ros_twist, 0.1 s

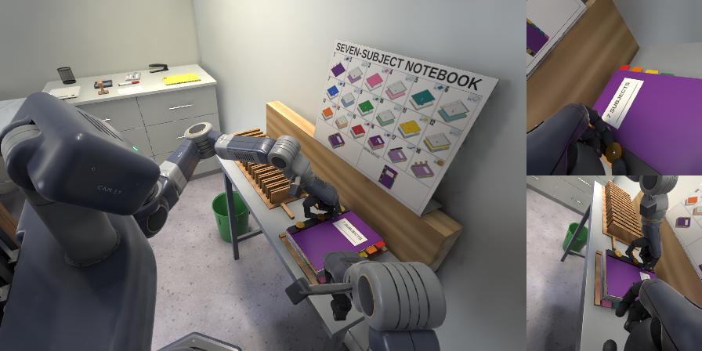R 368 -147 115, 0 0 -100, 46 89 0, 19, tips 17 24 106, 17 70 108, 6 44 74, -10 41 66, -21 39 60. L 525 74 43, 0 1 -100, -84 54 0, 9, tips 19 -29 107, 18 -63 108, 6 -44 64, -10 -41 57, -21 -41 52. Base. Camera 133 -320 594, 37 71 -60, 88 -47 -1

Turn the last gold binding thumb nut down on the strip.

right_twist: {linear: {x: 0.000, y: 0.000, z: 0.000}, angular: {x: 0.00, y: 0.00, z: 0.00}}
right_gripper: {position: 0.018}
right_thumb: {thumb_x: 0.000, thumb_y: 0.000, thumb_z: 0.000}
right_index: {index_x: 0.000, index_y: 0.000, index_z: 0.000}
right_middle: {middle_x: 0.000, middle_y: 0.000, middle_z: 0.000}
right_ring: {ring_x: 0.000, ring_y: 0.000, ring_z: 0.000}
right_little: {little_x: 0.000, little_y: 0.000, little_z: 0.000}
left_twist: {linear: {x: 0.000, y: 0.000, z: 0.000}, angular: {x: 0.01, y: 0.01, z: -1.80}}
left_gripper: {position: 0.000}
left_thumb: {thumb_x: 0.000, thumb_y: 0.000, thumb_z: 0.000}
left_index: {index_x: 0.000, index_y: 0.000, index_z: 0.000}
left_middle: {middle_x: 0.000, middle_y: 0.000, middle_z: 0.000}
left_ring: {ring_x: 0.000, ring_y: 0.000, ring_z: 0.000}
left_little: {little_x: 0.000, little_y: 0.000, little_z: 0.000}
cmd_vel: {linear: {x: 0.000, y: 0.000}, angular: {z: 0.00}}
